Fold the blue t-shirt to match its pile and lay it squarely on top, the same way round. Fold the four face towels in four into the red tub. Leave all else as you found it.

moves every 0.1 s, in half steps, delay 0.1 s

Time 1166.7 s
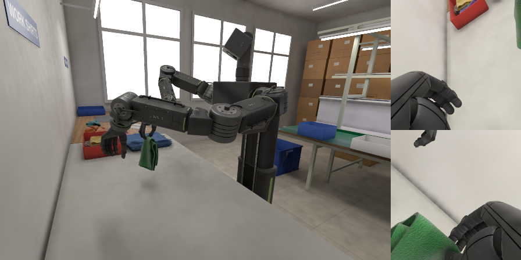C513 R441562476486599492414484451006t511533603i518551605m504553606r489548603l477548592e456486555 L431560415504600497578495438040t513487605i518434605m503434605r489434602l477433592e520525390

B500446500
B499442500
B499439500
B499436501
B500433500
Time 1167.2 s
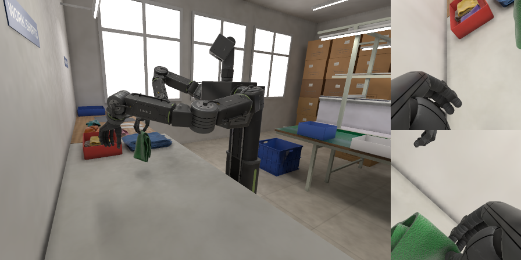C513 R427563501486599492414484451006t511533603i518551605m504553606r489548603l477548592e441486582 L417560439504600497578495438040t513487605i518434605m503434605r489434602l477433592e505525416

B500431500
B500430500
B500430501
B499430501
B499430500
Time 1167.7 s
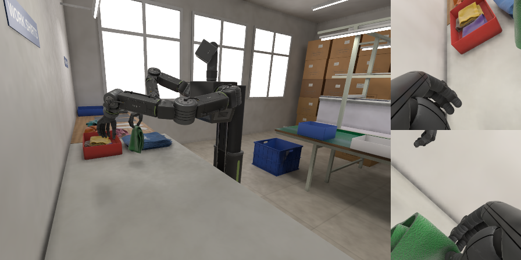C513 R409563533487599492414484451006t511533603i518551605m504553606r489548603l477548592e423486613 L399560471504600497579494438040t513487605i518434605m503434605r489434602l477433592e488525448

B499430500
B500431500
B500434501
B500436500
B499439500
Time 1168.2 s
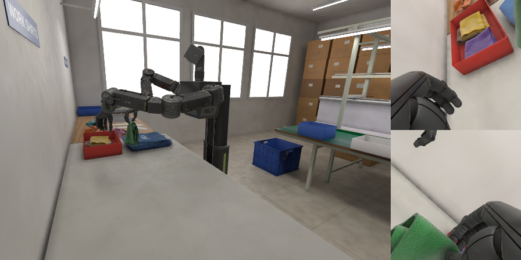C513 R392563563487599492414484451006t511533603i518551605m504553606r489548603l477548592e406486644 L382560502504600496579494438040t513487605i518434605m503434605r489434602l477433592e470525478

B499443500
B500447501
B500451500
B500455500
B499460500
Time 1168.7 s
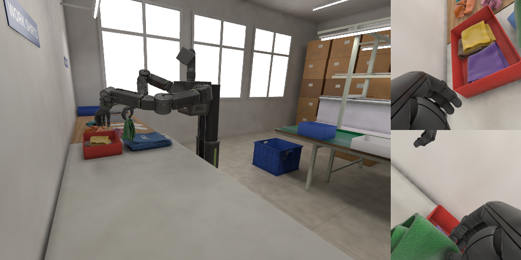C513 R378563589487599492414484451006t511533603i518551605m504553606r489548603l477548592e393486667 L368560527504600497579494438040t513487605i518434605m503434605r489434602l477433592e457525502

B500465501
B500471500
B500477500
B500483500
B500489500
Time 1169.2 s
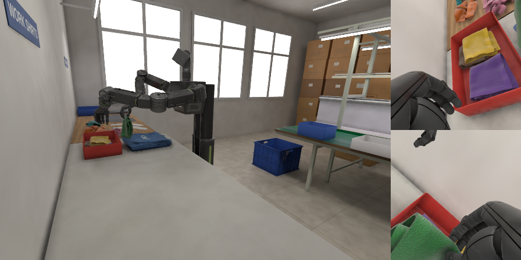C513 R372563599487599492414484451006t511533603i518551605m504553606r489548603l477548592e385486680 L362560537504600496579494439040t513487605i518434605m503434605r489434602l477433592e450525514

hold
hold
hold
hold
hold
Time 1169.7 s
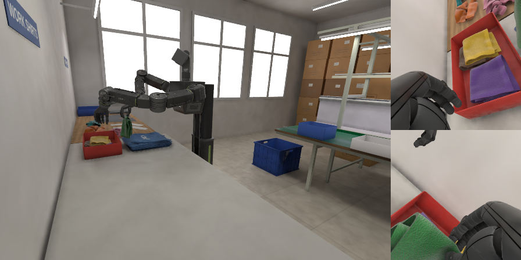C513 R371563600486599492414484451006t511533603i518551605m504553606r489548603l477548592e385486681 L362560538504600497579495439040t513487605i518434605m503434605r489434602l477433592e450525516

hold
hold
hold
hold
hold
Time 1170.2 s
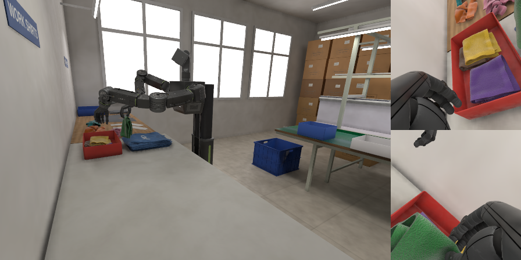C513 R371563600487599492414484451006t511533603i518551605m504553606r489548603l477548592e385486681 L361560538504600497579495439040t513487605i518434605m503434605r489434602l477433592e450525516

hold
hold
hold
hold
hold
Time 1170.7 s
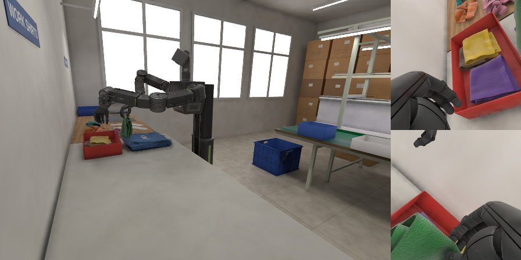C513 R371563600487599492414484451006t511533603i518551605m504553606r489548603l477548592e385486681 L361560538504600497579495439040t513487605i518434605m503434605r489434602l477433592e450525516

hold
R501510501e493520504
R500522506e490536507
R500534506e486554509
R500538506500502500500e485558510
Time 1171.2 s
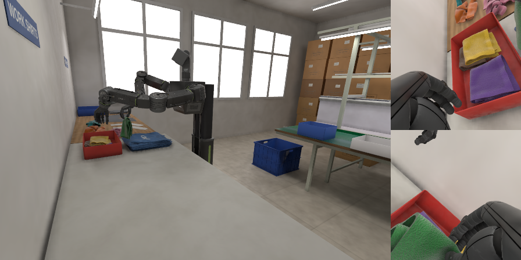C513 R371565601487599492414484451006t511533603i518551605m504553606r489548603l477548592e384490682 L361560538504600497579495439040t513487605i518434605m503434605r489434602l477433592e450525516

R500540503e486560506
R499540501501502499500e487556505
R497540497501500499500e490556499
R496540496e490550502
R491540495501500499500t504517493e491542495
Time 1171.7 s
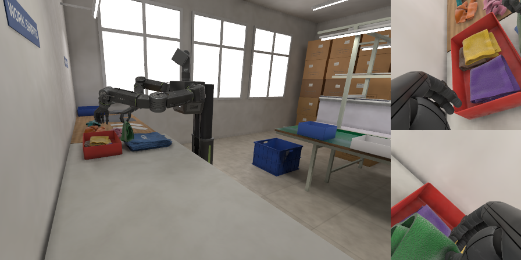C513 R370574601487599493414486451006t511533603i518551605m504553606r489548603l477548592e381502683 L361560538504600497579495439040t513487605i518434605m503434605r489434602l477433592e450525516

R489538492500500497500e493534487
R481538488e493534485
R477538484501500499500e491536486
R473538485501500499500e493532482
R471536484e492526479
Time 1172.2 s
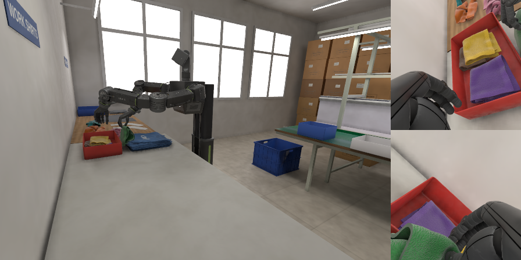C513 R366582598489599494414488451006t511534603i518551605m504553606r489548603l477548592e380509681 L361560538504600497579495439040t513487605i518434605m503434605r489434602l477433592e450524516

R470532482501500499500e492518476
R471528481
R473526482500500497500
R473526482500500497500
R473526482501500496500
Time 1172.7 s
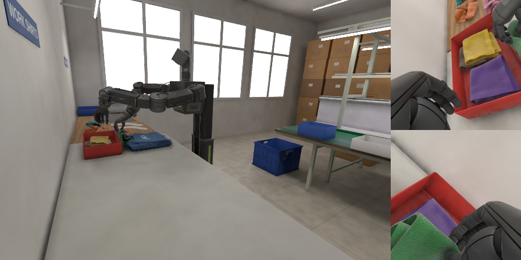C513 R359589594491599494414490451006t511533603i518551605m504553606r489548603l477548592e379512676 L361560538504600497579495439040t513487605i518434605m503434605r489434602l477433592e450525516

R470524482
R468524481503500497500
R468522481
R468522481503500497500
R467520479i499489496
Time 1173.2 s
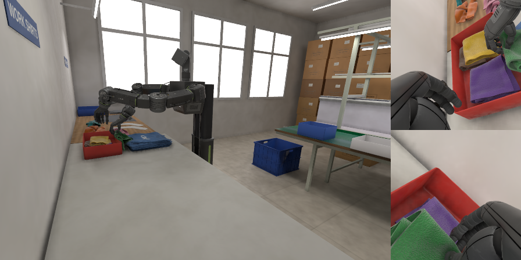C513 R353594591494600496413492451006t511534603i518551605m504553606r489549603l477548592e378515671 L361560538504600497579495439040t513487605i518434605m503434605r489434602l477433592e450525516

R467520479501500496500e495504459
R467518479
R466516481501500496500
R466514481
R467512479503500497500
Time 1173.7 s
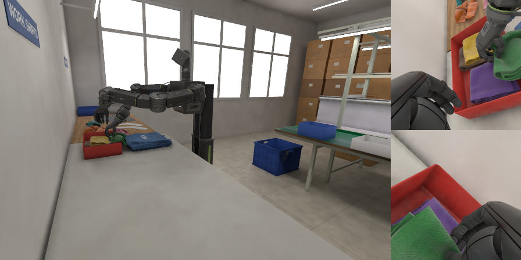C513 R345599586497600498413496450006t511534603i518551605m504553606r489549603l477548592e377515664 L361560538504600497579495439040t513487605i518434605m503434605r489434602l477433592e450524516

R467510479
R467508479501500499500
R467508479501502499500
R464510480501500499500
R463510478503500497500r500498500
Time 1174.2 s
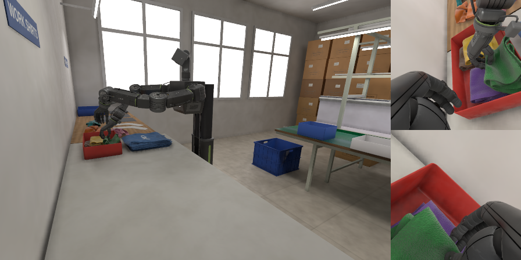C513 R338601583499600499413498451006t511533603i518550605m504552606r489548603l477548592e377517657 L361560538504600497579495439040t513487605i518434605m503434605r489434602l477433592e450524516

R461510477
R461510477
R463514478e506516450
R464516480
R468518481500500500500
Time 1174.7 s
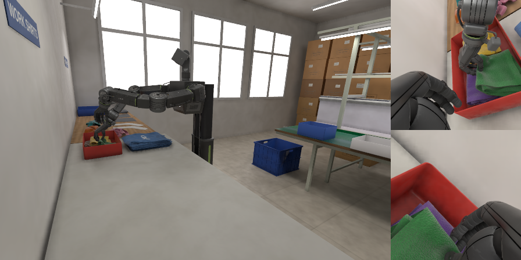C513 R330604578500600500413500450006t511533603i518550605m504552606r489548603l477548592e378520649 L361560538504600497579495439040t513487605i518434605m503434605r489434602l477433592e450525515

R473520482
R477522486
R481524488
R484522490
R487522493
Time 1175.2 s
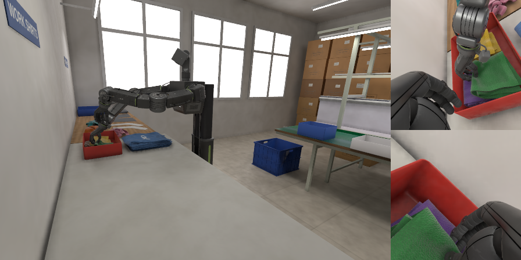C513 R325609575501600500413501450006t511533603i518550605m504552606r489548603l477548592e379526642 L361560538504600497579495439040t513487605i518434605m503434605r489434602l477433592e450525515

R493516496
hold
hold
hold
hold
hold
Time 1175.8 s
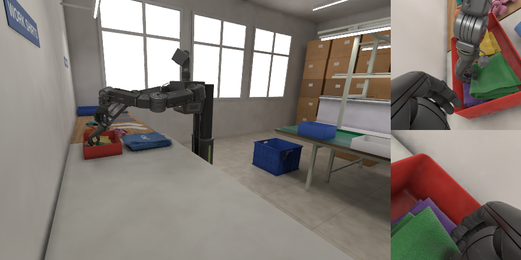C513 R323611574500600500413500450006t511533603i518550605m504552606r489548603l477548592e380528640 L361560538504600497579495439040t513487605i518434605m503434605r489434602l477433592e450525515

hold
R506498500
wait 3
R500500500i499490497
R499502499499500501500t503512496i499493498m500495498r500500499l500502500
R497504497495502509500t502499499i500501499m500501499r500505499l500506500
R496502499489502517500t502494501i500502500m500500499e500518511
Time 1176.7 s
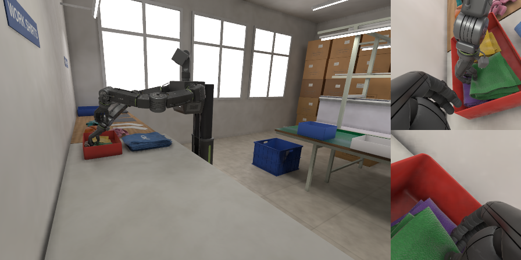C513 R323611574499600499413499451007t511533603i518551605m503553606r489549603l477550592e381529639 L361560538504600497579495439040t513487605i518434605m503434605r489434602l477433592e450525515

R496500499486500526500t502488501i500507500m500505500r501509499l499510500
R494498497484500529500t502487501i500507500m500505500l500507500
R494496494481500532500t501489500
R494494494481500532500t500495500i500502500m500501500
R494494494482500530500i500499500
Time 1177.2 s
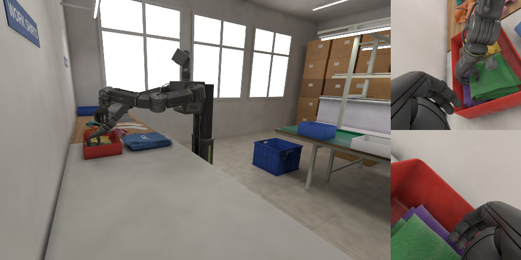C513 R320611572478597487416475453028t513518604i518559605m503558605r490558602l477559592e381534645 L361560538504600497579495439040t513487605i518434605m503434605r489434602l477433592e450525515

R493492496486500526500
R494484497489500520500t500502500
R500472500t500503500i500499500m500499500r500499500
R507458504496500507500t500504500r500494500l500495500
R517444508t500509498i500497499m500497499e485464527
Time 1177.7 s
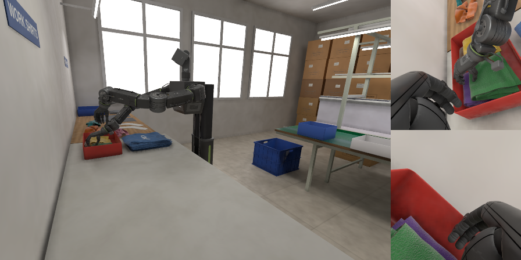C513 R319608571468593482419463454024t513520604i518557605m504557605r490557602l477559592e381537649 L361560538504600497579495439040t513487605i518434605m503434605r489434602l477433592e450525515

R527434515t500501500i500501500m500499500r500498500l500499500
R534428519t500505499i500498500m500498500r500497500l500497500
R537434522t500498501i500501501m500501500r500504500l500503500
R537440522t500499500i500501500
R539448520m500501500l500504500
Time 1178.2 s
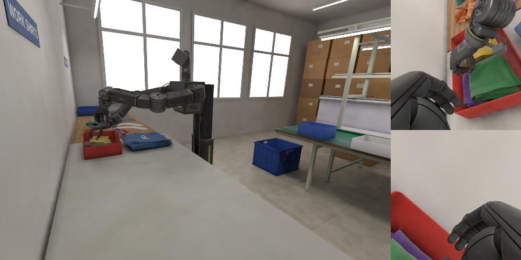C513 R325595575467593481419462455020t513524604i518556605m504556605r490556602l477557592e378528659 L361560538504600497579495439040t513487605i518434605m503434605r489434602l477433592e450525515

R539452520t500498500m500502500r500502500l500503500
R540454522t500497501r500502500e498468537
R543454525t500496501i500503501m500504501r500503500l500504500e498466534
R547454526m500503500
R550454529501498499500t500497500i500503500m500503500r500503500
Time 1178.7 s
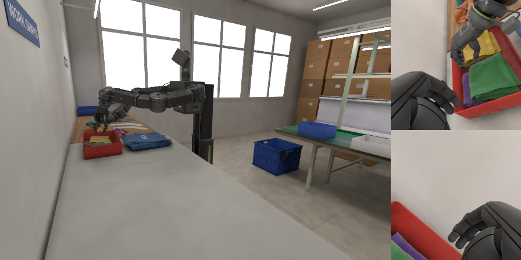C513 R333585579467593481419462455027t513520605i518559605m503559605r490560602l477562592e377522667 L361560538504600497579495439040t513487605i518434605m503434605r489434602l477433592e450525516

R553456531t500497500i500503500m500503500r500503500l500503500
R556456534503500497500t500498500i500501500m500501500r500502500l500501500
R559456537t500496500i500503500m500503500r500503500l500503500
R562456537501500496500t500498500m500502500e508474541
R564456540t500496500i500504500m500504500r500504500l500504500e509472542
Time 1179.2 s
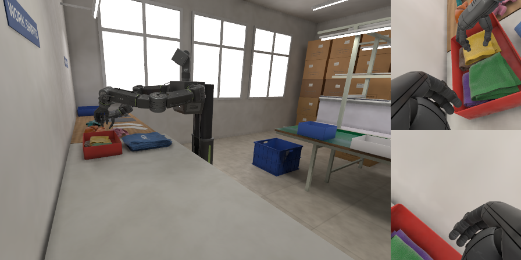C513 R345575587469593482419464454035t512515605i518563605m503563605r490564602l477565592e379517677 L361560538504600497579495439040t513487605i518434605m503434605r489434602l477433592e450525516

R567458542t500498500i500502500m500502500r500502500l500502500
R572460547503500497500t500495500i500504500m500504500r500504500l500504500
R570462545
R552472533i500503500m500503500
R530484518
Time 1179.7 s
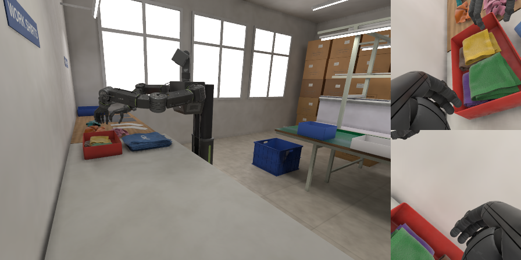C513 R357568595470594483418465454044t512511605i518567605m503567605r490568602l477570592e382513686 L361560538504600497579495439040t513487605i518434605m503434605r489434602l477433592e450525516

hold
hold
hold
hold
R506488506t500498500i500502500m500502500r500503500l500503500 L532496492501506501500t500502500i500498500m500498500r500498500l500497500
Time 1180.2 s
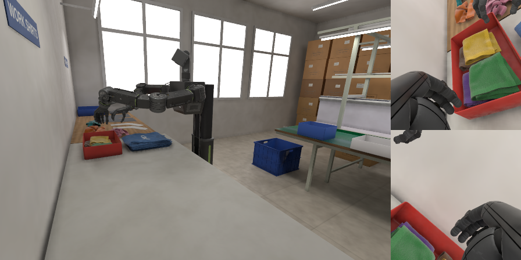C513 R358568596470594483418466454045t512510605i518568605m503568605r490568602l477570592e382513687 L361560538504600497579495438040t513487605i518434605m503434605r489434602l477433592e450525516

R509478508499500501500 L559494485503514503500t500503500
R512468511t500496500i500505500m500504500r500505500l500504500 L583492477506520506500t500505500i500495500m500495500r500495500l500496500e562512444
R513464510497500503500t500498500i500502500m500502500r500502500l500501500 L591492474507522504500t500502500i500498500m500498500r500498500l500498500e574502440
R513464510t500495500i500505500m500505500r500505500l500504499 L593492473507522504500t500505500i500495500m500495500r500495500l500495499e572498445
R513466510499500504500t500497500i500502500m500503500r500502500l500502499 L591494474507522504500t500502500i500498500m500498500r500498500l501498500e573500450
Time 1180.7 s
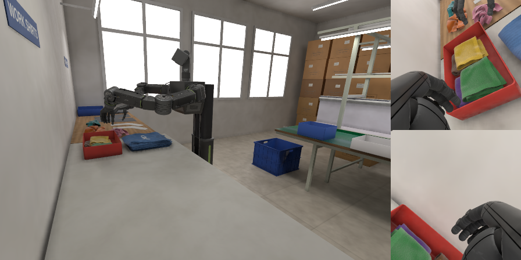C513 R360562598469593482419464454055t512506605i518573605m503573605r490574602l477575592e383511690 L377559534501600500570499428050t513492605i518429605m503429605r489429602l476427592e462526505

R512466511499500504500t501494500i500505500m500506500r500505500l500505498 L590492475507522504500t500507500i500494500m500494500r500494500l501495499e573502456
R512464511t501497500i500502500m500502500r500502500l500502499 L590492475507522504500t500502500i500498500m500498500r500498500l500499500e573494459
R513464512497500503500t500494500i500506500m500505500r500506500l500504499 L590492475506522503500t500507500i500493500m500493500r500493500l500495498e574492463
R513466512t500497500i500503500m500503500r500503500l500502500 L591494474506524503500t500502500i500498500m500498500r500498500l500498499e573492467
R513466512499500504500t500494500i500506500m500506500r500506500l500504498 L593494475507524501500t500507500i500493500m500493500r500493500l500494498e573500473
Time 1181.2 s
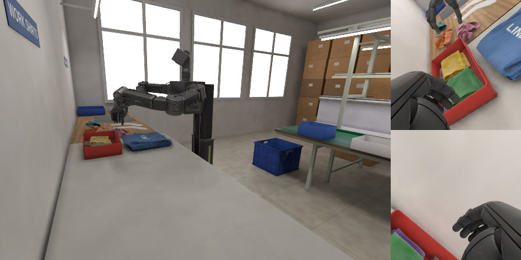C513 R362556600467592481419462455067t512500605i518579606m503579605r490579602l477580590e385509693 L393557529498600503559504419062t512498605i518423605m503423605r489423602l477422590e478525496

R512466511t500497500i500503500m500503500r500503500 L593494475509524503500t500503500i500498500m500497500r500498500l500498499e573496476
R512464511499500504500t500495500i500505500m500505500r500505500l499505498 L590492475509522503500t500507500i499493500m500493500r500493500l500495498e572498480
R512464511 L590492475507522504500t500503500i499497500m500497500r500497500l500497499e573488481
R512464514497500503500t500496499i500504499m500505500r500505500l499506497 L590492475506522503500t500506499i500494500m500494500r500493500l500495497e573486484
R512466514 L590492475506522503500i500497500r500496500e573482487
